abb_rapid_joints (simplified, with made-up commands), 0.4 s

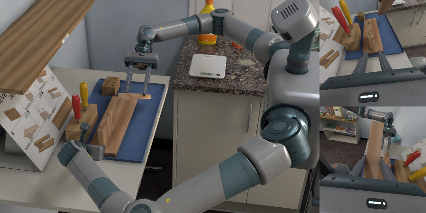R joints 83 58 -85 96 -38 59 -72, 607 -179 188, -4 87 -49, 100 5 0, 54. L joints 65 36 -66 82 -67 60 -57, 695 59 84, 3 -82 -57, -100 -4 0, 40. Torso joints 740. Base. Camera 201 1258 1136, 17 -81 -56, -98 -21 0
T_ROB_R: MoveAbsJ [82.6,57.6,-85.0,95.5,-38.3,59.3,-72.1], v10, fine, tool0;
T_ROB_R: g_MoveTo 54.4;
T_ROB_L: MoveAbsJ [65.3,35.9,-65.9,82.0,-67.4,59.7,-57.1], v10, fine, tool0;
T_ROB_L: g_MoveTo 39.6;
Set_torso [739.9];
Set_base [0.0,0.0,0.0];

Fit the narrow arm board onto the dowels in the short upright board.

T_ROB_R: MoveAbsJ [90.5,59.0,-91.8,102.8,-47.8,52.5,-56.9], v80, fine, tool0;
T_ROB_R: g_MoveTo 44.4;
T_ROB_L: MoveAbsJ [65.6,36.1,-65.8,82.3,-67.3,59.9,-56.6], v10, fine, tool0;
Set_torso [734.8];
Set_base [0.0,0.2,0.0];
